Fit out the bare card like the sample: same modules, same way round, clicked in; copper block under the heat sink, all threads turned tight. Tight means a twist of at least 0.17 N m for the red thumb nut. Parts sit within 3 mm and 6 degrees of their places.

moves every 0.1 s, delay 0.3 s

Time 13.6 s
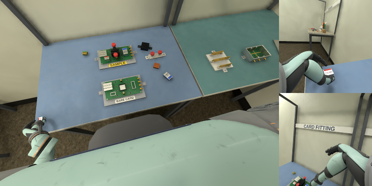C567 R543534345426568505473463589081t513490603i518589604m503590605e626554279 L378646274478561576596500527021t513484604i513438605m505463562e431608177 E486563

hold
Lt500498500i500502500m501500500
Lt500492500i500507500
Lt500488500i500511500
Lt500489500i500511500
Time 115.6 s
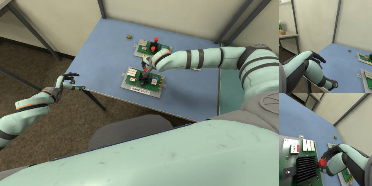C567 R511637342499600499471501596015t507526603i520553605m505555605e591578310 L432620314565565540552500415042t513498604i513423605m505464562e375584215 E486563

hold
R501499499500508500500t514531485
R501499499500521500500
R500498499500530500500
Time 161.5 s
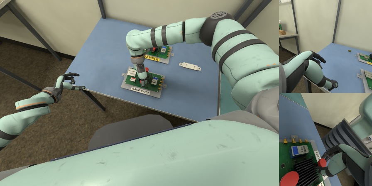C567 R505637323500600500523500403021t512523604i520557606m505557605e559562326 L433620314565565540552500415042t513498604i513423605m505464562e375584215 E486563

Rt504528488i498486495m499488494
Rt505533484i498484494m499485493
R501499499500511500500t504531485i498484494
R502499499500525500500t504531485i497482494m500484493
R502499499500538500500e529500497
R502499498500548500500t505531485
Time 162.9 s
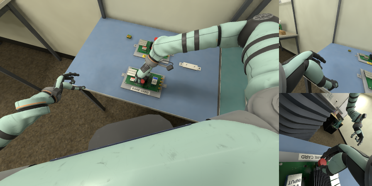C567 R505637324501600500410501456016t511526604i521554606m505555605e587558320 L432619314565565540552500415042t513498604i513423605m505464562e375584215 E486563

R501500497500548500500e522555469
R501500498501552500500t509532484
R501499499502554500500
R500499499501554500500
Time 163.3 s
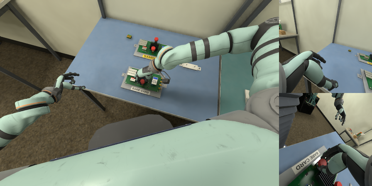C567 R506637322501600498403502525016t510526604i521553605m505555605e597568311 L432620314565565540552500415042t513498604i513423605m505464562e375584215 E486563

R500499499501553501500
R500499499501536501500t509531485i496482493m499483492
R501499500501515500500
hold
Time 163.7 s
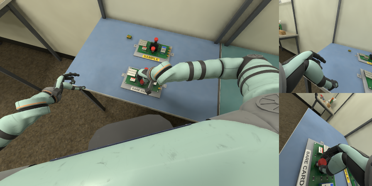C567 R506637323501600499442501582016t510526604i522554605m506555605e594584305 L432620314565565540552500415042t513498604i513423605m505464562e375584216 E486563

Rt512531484
hold
R501498500500511500500
R501498499500524500500
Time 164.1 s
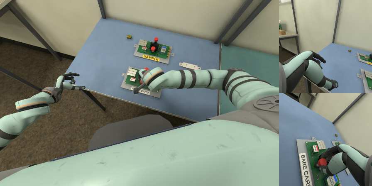C567 R505637323500600500472500596015t509526603i522553605m506555605e588594301 L433620314565565540552500415042t513498604i513423605m505464562e375584216 E486563

R500499499500531500500t513531484m498482491e469533479
R500499500500532499500
R501498499501521499500
R501498499501508500500
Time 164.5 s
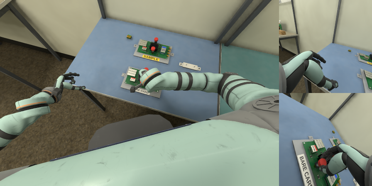C567 R505637323499600499495501600015t509526603i523553605m506555605e580603295 L432620314565565540552500415042t513498604i513423605m505464562e375584215 E486563

Rt514531484i494483493
R502498499500501500500
Rt515532484
hold
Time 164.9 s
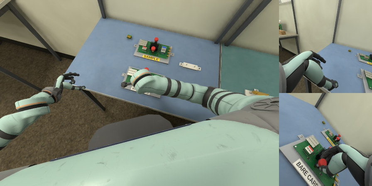C567 R505637323500600500519500598015t509526603i523552605m506556605e574609289 L433620314565565540552500415042t513498604i513423605m505464562e375584215 E486563

Rt514528487i498484494m498485493
Rt506512496i499493498m499493497
Rt499500500i501500500m501500500
Rt499499500i500501500m501502500
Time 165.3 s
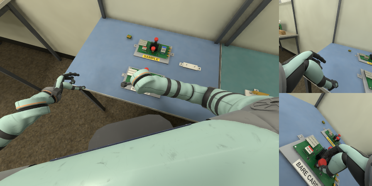C567 R505637323500600500520500598016t510526604i519554605m506555605e573609289 L433620314565565540552500415042t513498604i513423605m505464562e375584215 E486563

R501499499t500499500i499501500m501502500
Rt500498500i499502500m500502500
Rt501495500i499504500m500504500
Rt502489500i500510499m500510500
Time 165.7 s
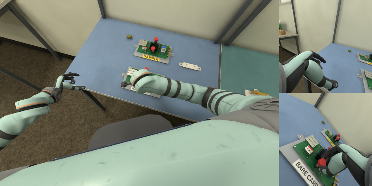C567 R505637323500600500520500598020t509524604i520557606m506557606e573609289 L432620314565565540552500415042t513498604i513423605m505464562e375584215 E486563

Rt503485500i500514499m500514500
Rt502483500i501516499m500516499
Rt502487500i501511500
Rm499506500
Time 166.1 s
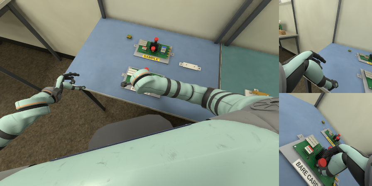C567 R505637323500600500520500598033t510517604i519563605m506563606e573609289 L432620314565565540552500415042t513498604i513423605m505464562e375584216 E486563

hold
hold
hold
hold
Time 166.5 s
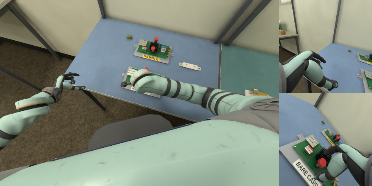C567 R505637323500600500520500598061t512503604i520576605m506576605e573609289 L432620314565565540552500415042t513498604i513423605m505464562e375584216 E486563

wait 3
R501492500
R501484500
R508476500501497503500e507497501
R517472500501494506500e526488507
R527475501501492508500e545476510
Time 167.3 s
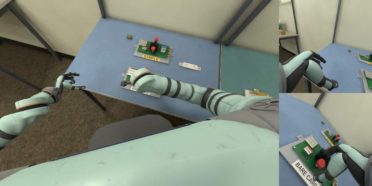C567 R505633323500600500520500598062t513502604i520577605m505577605e572610288 L432620314565565540552500415042t513498604i513423605m505464562e375584215 E486563

R534480503501490510500e561465507
R536484503500489512500e568458498
R535487502500488512500e566454487
R534489502500488512500e561449478
